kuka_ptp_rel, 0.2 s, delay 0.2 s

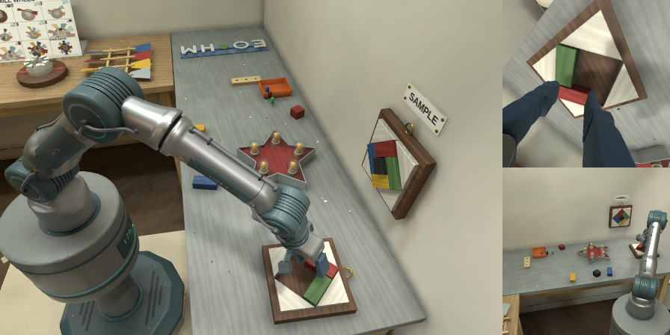R joints 24 41 79 16 48 -79, 687 -234 93, 27 11 -96, -70 71 -12, 45. Torso joints 82. Base. Camera 525 -620 822, 6 70 -72, 100 -8 0

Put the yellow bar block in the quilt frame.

PTP_REL {A1 -5.58, A2 -5.77, A3 9.14, A4 -6.37, A5 -5.90, A6 13.39}
GRIP(52.0)
